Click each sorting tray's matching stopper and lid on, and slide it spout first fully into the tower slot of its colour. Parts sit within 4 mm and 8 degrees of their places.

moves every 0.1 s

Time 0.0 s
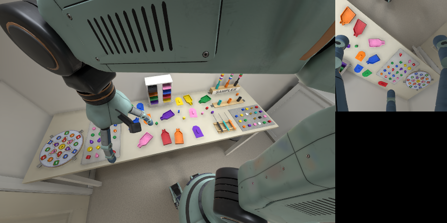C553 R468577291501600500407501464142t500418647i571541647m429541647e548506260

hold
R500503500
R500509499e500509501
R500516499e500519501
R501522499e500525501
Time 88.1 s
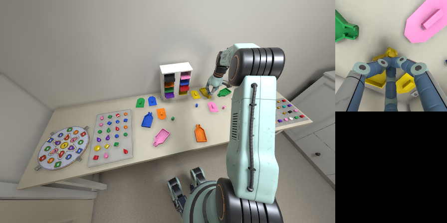C553 R578640399500600500405500470000t500493647i505503646m495503646e559544321

R488492503498491500500t500478500i520512500m480512500
R480495504497485499500t500477501i522513502m478513502
R471498506496480499500m482511503
R464500507495478500500t500494500i508505501m492505501
R464502508496482501500
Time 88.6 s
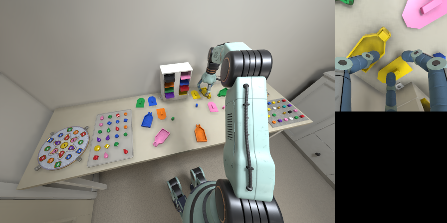C553 R566638401502600494417498444045t500469647i526515647m474515647e554548324

R469505507497488501500
R477505504499494500500
R485504502500498500500
R493501501
hold
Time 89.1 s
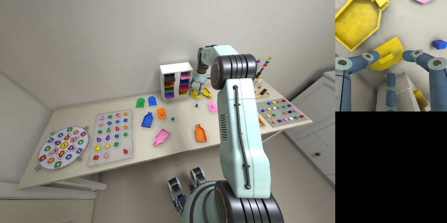C553 R555639403502600492424496435046t500469646i527515647m473515647e549551326

hold
R500503501t500504500i495498500m504498500
R499507501
R499512501t500504500i495497500m504498500
R500514500t500504500i496497500m504498500
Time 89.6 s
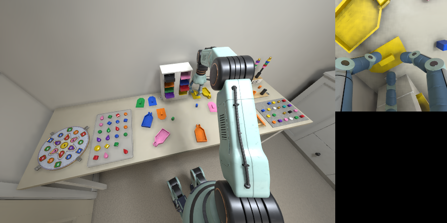C553 R555643404502600492424496435036t500474646i522513647m477513647e549553327

R500512500t500504500i496497500m504498500
R500509500t500504500i495497500m504498500
R500505500t500504500i495497500m504497500
R500502500t500504500i495497500m504497500
R500501500t500504500i495497500m504497500
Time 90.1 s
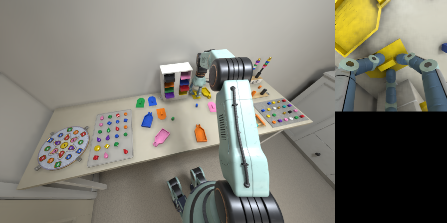C553 R555646404502600492424496435023t500480646i515509647m483510647e549554328

R500501500t500504500i495497500m505498500
R500501500t500504500i495497500m505498500
Rt500504500i495497500m505498500
R500501500t500504500i499500499m505497500
Rt500505500m505497500
Rt500502499i495497497m503498498
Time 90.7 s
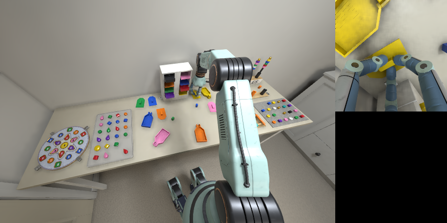C553 R555646404502600492424496435012t500485647i512507647m489507648e549554328

Rt500504498i490494496m506496496
R500500500t500508495i486492493m510494493
R500494500t500507496i488493494m510494494
R500487500500501500500t500508496i491495495
R502477501500506500500
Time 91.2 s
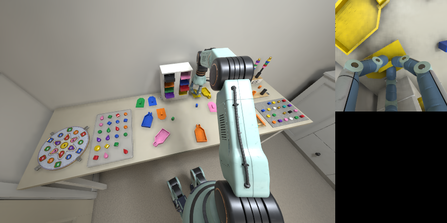C553 R555643404502600492423496436008t500486646i508505646m489506646e549553327

R503470502501513499500
R505474503501524499500m510494494
R507484504502532499500i491495495
R508493505502537498500
R508498504502538498500
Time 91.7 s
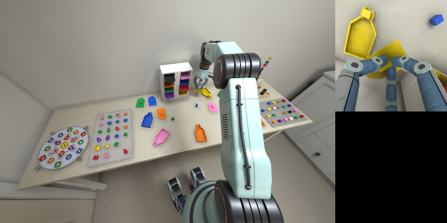C553 R558633406501600494401500485008t500486646i508505646m489506646e551550325

R509500504502538499500
R509500505502538499500
R508500505502538499500t500508496i492495495m509493494
R508500505502538500500
R508499504502539500500
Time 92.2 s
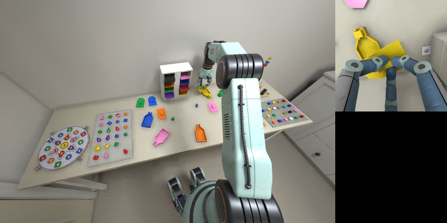C553 R563633408500600498415501553008t500485646i508504646m489506646e553551326

R509500504502538500500
R508500505502538501500
R508500505502538501500
R508500505502538501500
R509500504501538502500
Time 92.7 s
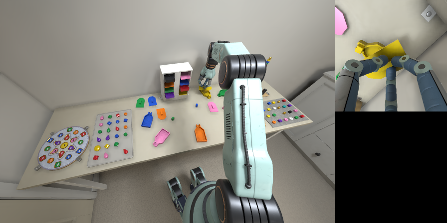C553 R567633411499600503471497596008t500485646i508504646m489506646e556551326

R509500504501538502500
R509500505501539502500t500509496i493495496m509492495
R508500505502539502500
R508501504502538503500
R508502504501536503500
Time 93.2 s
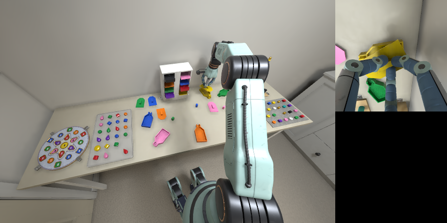C553 R572633413498600507542495591008t500485646i508504646m489506646e558552326

R507504504501532503500
R504506503501522502500
R502507501500512501500
R501505500
R501502500500501500500
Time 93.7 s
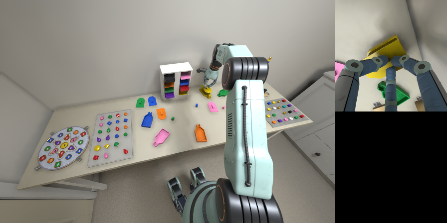C553 R574636414497600508566496575008t500485646i508504646m489506646e559553327

R500500500
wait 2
Rt500510495i494495497m509492494
R500502500
R500507501499501500500
R501511501
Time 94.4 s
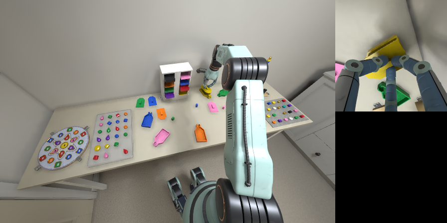C553 R574638415497600508566496575008t500485646i509504646m489506646e559554327

R501513501499500499500
R500513501
R499512500
R500512500
R501511500
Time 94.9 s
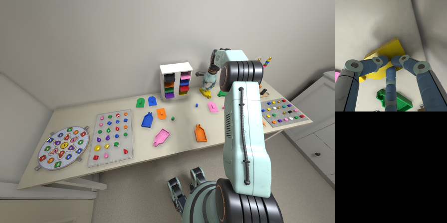C553 R574644415498600507566496575008t500486646i508504646m489506646e559557329

R501513500
R501517500
R501517500t500507498i489495494m510494495
hold
R501514500
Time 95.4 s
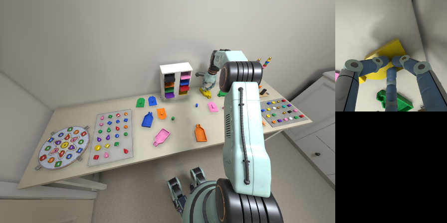C553 R574644416498600507566496575008t500487645i508505646m490507645e560558330

R501509501
R501504501
R501499500
R501497500
R501497500
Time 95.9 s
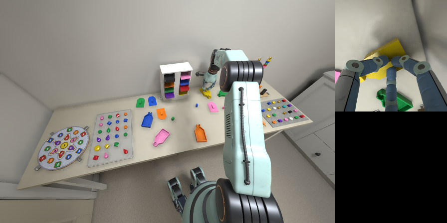C553 R574643415498600506566496575008t500486646i508505646m489507646e559557329

hold
hold
hold
R500493501
R500485500
R498477496500497500500t500508495i491495494
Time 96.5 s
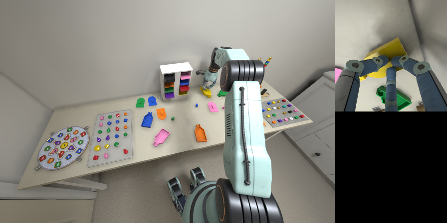C553 R574640415498600507566496575008t500486646i508504646m489507646e559556328

R495474490499493500500
R490480479499486500500
R485489468499479500500
R482496460499473499500
R480498456499470499500
